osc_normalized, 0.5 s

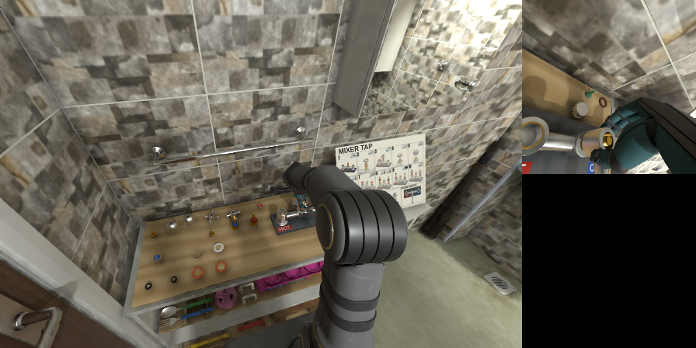R 486 -151 115, -15 -14 -98, 82 -57 -5, 25, tips 12 21 104, 19 58 105, 5 59 105. Camera 22 135 668, 75 -21 -63, -27 -96 0

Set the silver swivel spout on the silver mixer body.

[0.000, 0.001, -0.065, 0.000, 0.000, 0.000, 0.75, 0.000, 0.000, 0.000, 0.000, 0.000, 0.000, 0.000, 0.000, 0.000]
